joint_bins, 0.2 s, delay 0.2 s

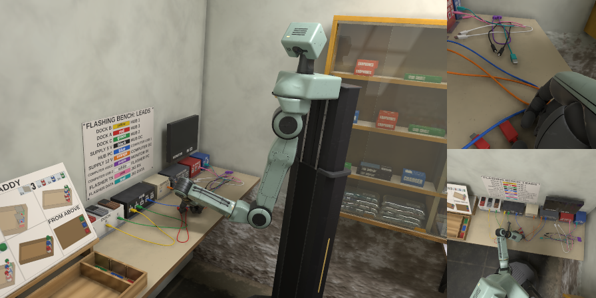R joints 37 3 106 -45 -110 125, 307 -380 5, 13 -42 -90, -98 -20 -5, 10, tips 22 36 129, 24 77 130, 8 52 90, -13 48 80. Torso joints 604. Base. Camera 895 952 817, -47 -82 -31, -88 47 7

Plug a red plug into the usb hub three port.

128 127 125 129 131 131 21 128 128 128 128 128 128 128 128 128 128 128 128 128 128 128 128
